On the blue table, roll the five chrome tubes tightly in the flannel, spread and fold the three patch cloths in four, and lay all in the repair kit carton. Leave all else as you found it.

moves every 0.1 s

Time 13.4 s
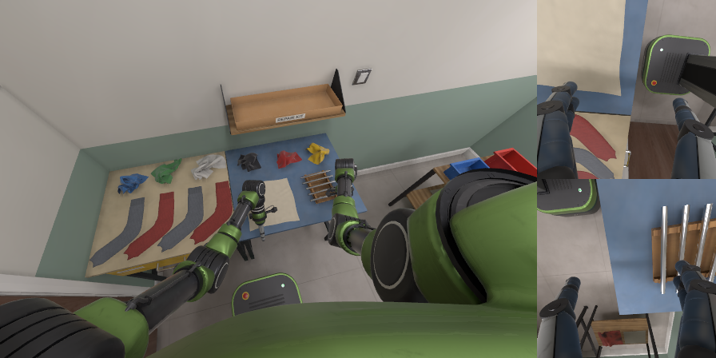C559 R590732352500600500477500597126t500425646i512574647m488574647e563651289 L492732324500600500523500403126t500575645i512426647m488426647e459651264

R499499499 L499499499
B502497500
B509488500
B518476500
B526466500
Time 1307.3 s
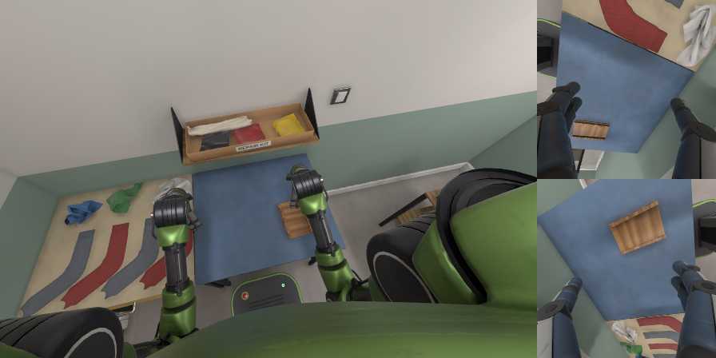C559 R526674343497599514496514401125t500428645i512570647m488570646e554656243 L425674320497599514452486587124t500571645i512430647m488430647e444656218

done
